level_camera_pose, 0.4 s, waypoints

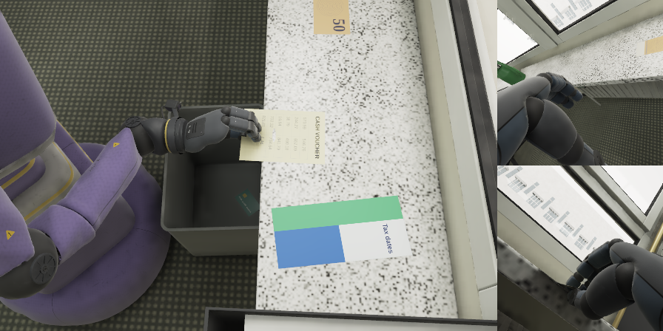R -23 679 370, 86 51 -4, 51 -86 -3, 0, tips 17 33 104, 26 45 106, 7 45 106. L -201 472 725, 0 100 0, -74 0 -67, 83, tips 17 11 104, 26 -92 107, 7 -92 107. Camera 1417, -4 91 41, 100 4 0
R494670343586551496551414497000t500500500i500500500m500500500 L450618431500600500426500433083t500500500i500500500m500500500

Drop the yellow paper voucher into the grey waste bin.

R493668343585552496552415497000t503521490i500481487m500489494
